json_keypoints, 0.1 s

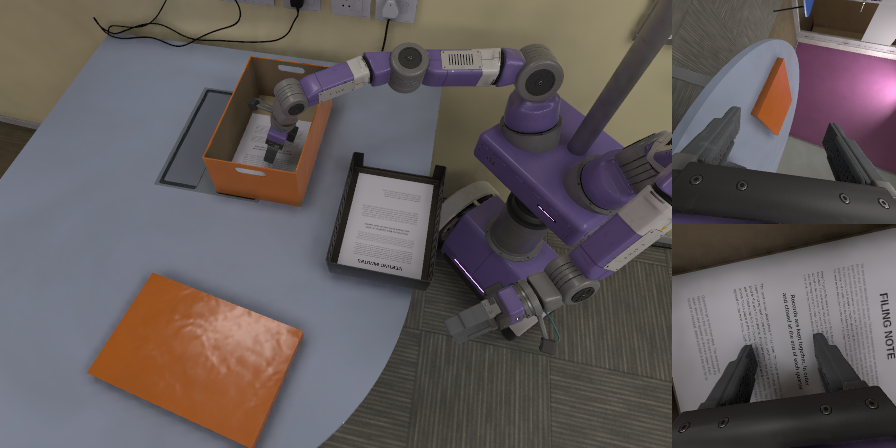R 642 -491 780, 24 -25 -94, -71 -71 0, 65. L 612 223 947, 91 -21 -34, 34 -8 94, 94. Camera 926 324 1769, -26 -44 -86, -84 54 -2
{"right": {"points": [612.9, -461.2, 892.5, 671.9, -460.8, 779.8, 611.9, -520.6, 780.0]}, "left": {"points": [502.6, 248.8, 988.5, 631.4, 218.8, 1000.6, 593.2, 227.8, 893.6]}}

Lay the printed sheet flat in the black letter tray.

{"right": {"points": [615.5, -463.2, 883.4, 674.6, -462.9, 770.7, 614.6, -522.7, 770.9]}, "left": {"points": [502.6, 248.9, 988.4, 631.5, 218.8, 1000.4, 593.2, 227.8, 893.4]}}
